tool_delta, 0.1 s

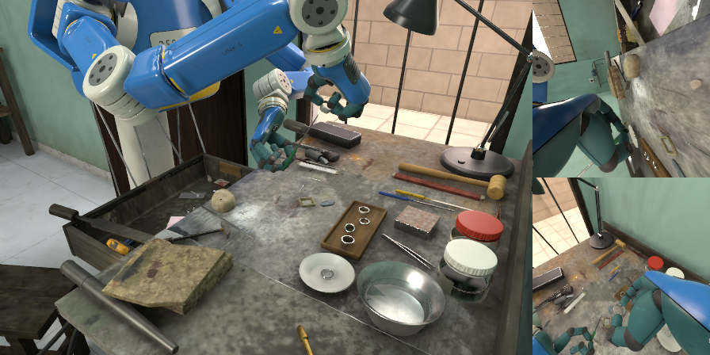R 100 209 610, -30 75 60, 88 46 -14, 9, tips 18 28 107, 18 59 108, 6 45 65. L 36 358 676, 56 56 -61, 74 0 67, 0, tips 18 -36 107, 19 -53 107, 6 -45 64. Base. Camera 1208, -1 49 87, 100 1 0

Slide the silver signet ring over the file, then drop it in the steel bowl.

R501500500500500500491t500502499i501495498m500500500 L500500500500500500500t500497499i500503498m500500500 B500500500
